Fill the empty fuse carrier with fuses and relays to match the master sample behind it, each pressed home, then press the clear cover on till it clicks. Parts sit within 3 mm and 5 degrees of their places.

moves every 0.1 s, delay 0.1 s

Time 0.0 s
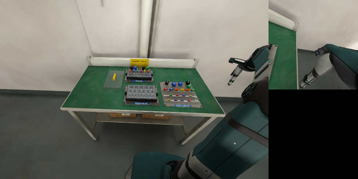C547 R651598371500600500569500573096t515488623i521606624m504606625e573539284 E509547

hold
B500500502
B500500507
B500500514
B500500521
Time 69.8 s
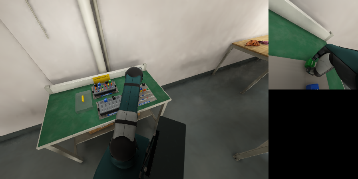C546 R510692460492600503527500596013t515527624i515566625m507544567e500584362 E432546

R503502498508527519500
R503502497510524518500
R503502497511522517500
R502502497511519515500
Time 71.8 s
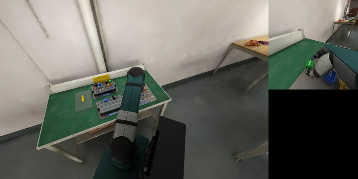C546 R510690459459574554579499561022t515521624i515573626m507544573e502582361 E432546

R499489501498489486500
R498495502497485480500
R497496503496482477500
R496496502495481475500
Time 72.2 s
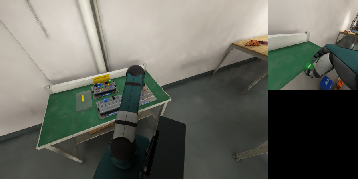C546 R510687459471586543562482577022t515521624i515573626m507543574e501579360 E432546

R496497501496481475500
R496497501496481475500
R496497501496480475500
R496497501496480475500
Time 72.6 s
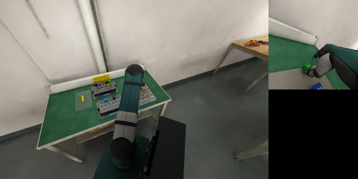C546 R510686459496595532526470592022t515521624i515573626m507543574e499577360 E432546

R496498501497481475500
R496499500497481475500
R496499500496480475500
R496499499497480475500
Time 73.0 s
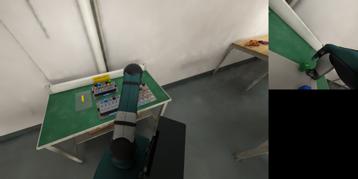C546 R509685459523593530486473595022t515521624i515573626m507543574e497577359 E432546

R497500499497481475500
R497500499497482476500
R497500499498483478500
R498500499498486481500
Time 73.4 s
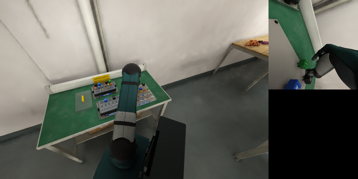C546 R509685459546581536453488587022t515521624i515573626m507543574e495576359 E432546

R498500499498489485500
R499500499499492489500
R500500500499495493500
R500500500499497496500
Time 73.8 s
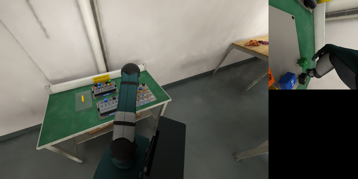C546 R509685459554573541440499580022t515521624i515573626m507543574e495576360 E432546

hold
hold
hold
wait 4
R499504500502499498500
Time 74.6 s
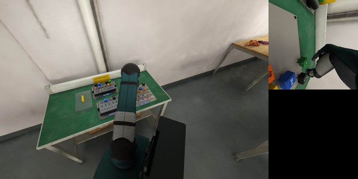C546 R509685459555572542439500580022t515521624i515573626m507543574e495576360 E432546

R499509501503497496500
R499512501503497496500
R500512501503498497500
R500512500502499498500
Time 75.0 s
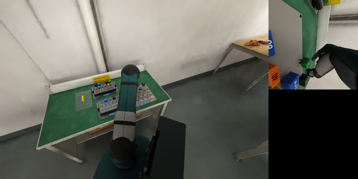C546 R509689460557567547437500577022t515521624i515573626m507543574e494580362 E432546

R500509500
R499505500
hold
R500500500
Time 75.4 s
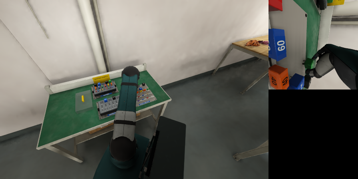C546 R509692460557567548436500577022t515521624i515573626m507543574e494582362 E432546

Rt500505500i500495500
hold
Ri500494500
Rt500504500i500494500
Rt500504500i500494500
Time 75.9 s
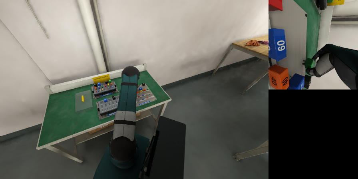C546 R509692460557567548436500577015t515525624i515568626m507543574e494582362 E432546

Ri500499500
Ri500496499
Rt501506498i501492497m500500498
Rt501509497i502488496m500500497
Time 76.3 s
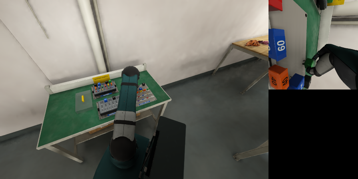C546 R509692460557567548436500577013t515527625i515567626m507543574e494582362 E432546

Rt501510497i502489497
Rt501511498m500500497
Rm500500497
Rm500500497
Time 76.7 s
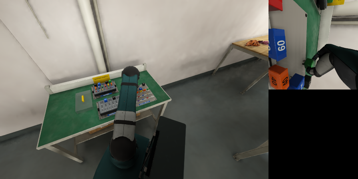C546 R509692460557567548436500577012t515527624i516565625m507544570e494582362 E432546

R500500500500501501500
R500500501497503505500t501508498i501492498m500500497
R500500502493506509500t500506499i500493499m500500497
R501499502490509513500i500494499
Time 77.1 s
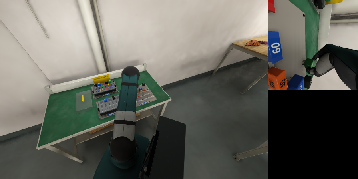C546 R509692460554573541440499580013t514527624i515565625m507544566e495582362 E432546

R502499502490512515500t501505499i500495499m500501498
R502499503490515517500t502505499m500501500
R502499503490518519500
R502500503492520520500t502504499i501496499m500500502
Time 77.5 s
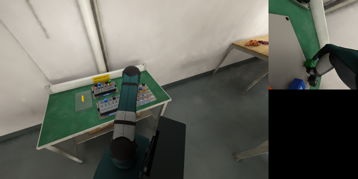C546 R509692460540590518460499592013t515526624i515565625m507545565e496582362 E432546

R502500503494522520500
R503500502495523519500
R504500501497524518500
R503501501499522517500
